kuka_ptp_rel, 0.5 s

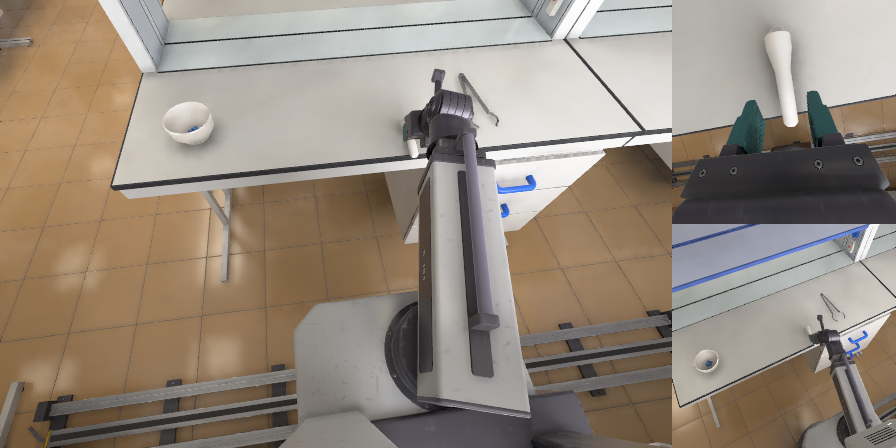R joints 15 3 10 9 -57 165, 551 -113 71, 56 -2 -83, -5 -100 0, 49. Torso joints 602. Camera 20 162 615, 48 -6 -88, -13 -99 0

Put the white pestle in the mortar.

GRIP(54.3)
SET_torso({t1 -21.7})
